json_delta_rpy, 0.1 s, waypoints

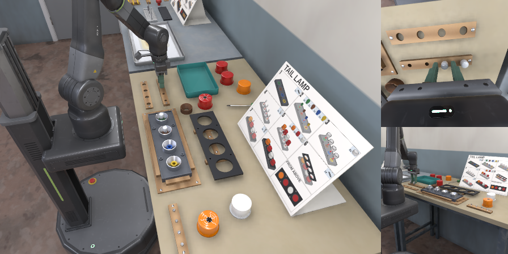R 373 165 38, 0 0 -100, 1 100 0, 32. Base. Camera 236 -891 760, 18 70 -69, 97 -25 0

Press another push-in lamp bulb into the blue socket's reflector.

{"arm": {"position": {"x": 0.3, "y": -0.4, "z": -0.6}, "rotation": {"roll": -0.1, "pitch": -0.3, "yaw": -0.3}, "grip": 0.00}, "base": {"forward": 0.6, "left": 0.3, "turn_left": 0.0}}
